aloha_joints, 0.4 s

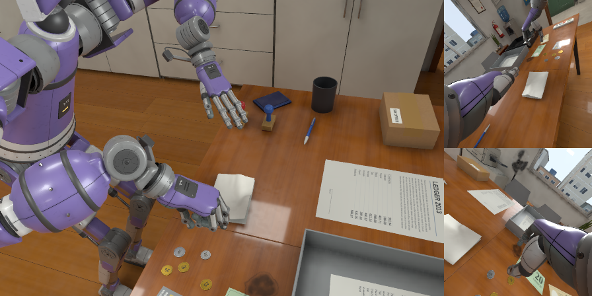R joints 85 65 -53 118 52 -66 41, 541 -236 883, 7 2 -100, 98 18 7, 33, tips 15 13 125, 15 80 125, 6 43 74, -10 40 66. L joints 145 57 -123 134 57 -40 52, 445 95 895, 6 -6 -100, -75 66 -8, 30, tips 55 -104 74, 27 -143 97, 4 -153 102, -17 -144 97. Torso joints 346. Camera 751 -635 1465, -29 70 -65, 95 32 -7
[2.535, 0.997, -2.142, 2.344, 0.996, -0.699, 0.902, 0.31, 0.055, -0.104, 0.074, 0.027, -0.143, 0.097, 0.004, -0.153, 0.102, -0.017, -0.144, 0.097, 1.483, 1.129, -0.930, 2.065, 0.909, -1.157, 0.715, 0.34, 0.015, 0.013, 0.125, 0.015, 0.080, 0.125, 0.006, 0.043, 0.074, -0.010, 0.040, 0.066, 0.346]

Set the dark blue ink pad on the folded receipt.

[2.541, 1.278, -2.073, 2.163, 1.499, -0.729, 0.171, 0.30, 0.055, -0.104, 0.074, 0.027, -0.143, 0.097, 0.004, -0.153, 0.102, -0.018, -0.145, 0.097, 1.482, 1.128, -0.931, 2.064, 0.907, -1.157, 0.716, 0.35, 0.015, 0.013, 0.125, 0.015, 0.080, 0.125, 0.006, 0.043, 0.074, -0.010, 0.040, 0.065, 0.347]
